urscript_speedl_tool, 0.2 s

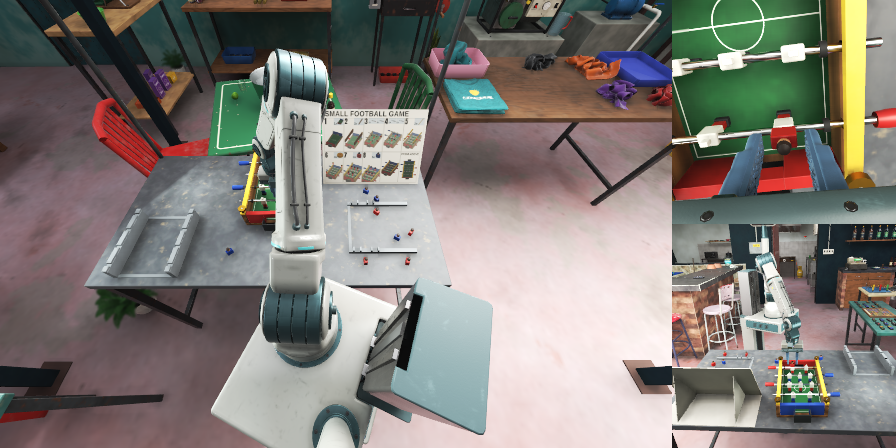R -208 703 612, 0 100 0, 100 0 0, 35. Base. Head -67 56. Camera 810, 0 83 56, 100 0 0

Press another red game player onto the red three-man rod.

speedl(in_tool([-0.003, 0.047, -0.129, 0.01, 0.00, 0.11]), a=5)
rq_move(173)
set_base([0.000, 0.000, 0.00])
set_head([0.00, 0.00])
